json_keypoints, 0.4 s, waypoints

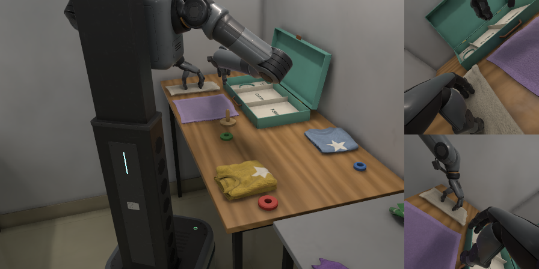R 436 -200 125, 17 6 -98, 91 38 18, 51, tips 17 13 123, 27 80 125, 6 81 124, -16 81 121. L 567 -11 21, 0 -1 -100, -46 89 -1, 57, tips 17 -10 123, 27 -83 125, 6 -83 124, -16 -84 121. Base. Camera -1123 -586 725, 83 27 -48, 28 -96 -5
{"right": {"points": [416.0, -207.6, 243.5, 403.6, -213.5, 119.1, 468.3, -186.6, 131.8], "thumb": [16.5, 13.0, 123.5], "index": [26.6, 80.5, 124.7], "middle": [5.6, 80.9, 124.5], "ring": [-15.6, 80.7, 121.2]}, "left": {"points": [567.9, -9.8, 140.5, 549.6, 23.3, 20.3, 585.3, -44.8, 20.7], "thumb": [16.9, -9.6, 123.5], "index": [26.8, -83.0, 124.6], "middle": [5.6, -82.9, 124.3], "ring": [-15.9, -83.7, 121.0]}, "base": [0.0, 0.0, 0.000]}

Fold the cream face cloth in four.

{"right": {"points": [416.9, -207.7, 243.2, 404.4, -213.7, 118.8, 469.2, -186.7, 131.4], "thumb": [16.6, 12.8, 123.5], "index": [26.4, 80.7, 124.7], "middle": [5.6, 80.6, 124.5], "ring": [-15.4, 80.9, 121.2]}, "left": {"points": [568.5, -9.3, 136.7, 552.5, 18.9, 16.7, 582.4, -38.2, 16.7], "thumb": [16.9, -15.6, 123.5], "index": [26.7, -76.4, 124.6], "middle": [5.6, -76.6, 124.2], "ring": [-15.7, -76.4, 121.0]}, "base": [-0.2, 0.0, 0.000]}
